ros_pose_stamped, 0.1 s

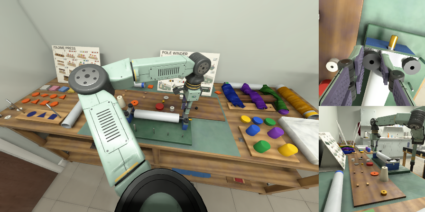R 637 -131 113, 0 0 -100, -99 -11 0, 24. Base. Head 2 45. Camera 237 3 530, 71 2 -71, 3 -100 0
pose: {position: {x: 0.6372, y: -0.1313, z: 0.1130}, orientation: {x: 0.744, y: -0.668, z: 0.000, w: 0.000}}
gripper: {position: 0.0239}
base: {forward: 0.0000, left: 0.0000, turn_left: 0.000}
head: {pan: 0.032, tilt: 0.785}

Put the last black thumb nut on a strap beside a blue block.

pose: {position: {x: 0.6371, y: -0.1313, z: 0.1077}, orientation: {x: 0.743, y: -0.669, z: 0.000, w: 0.000}}
gripper: {position: 0.0003}
base: {forward: 0.0000, left: 0.0001, turn_left: 0.000}
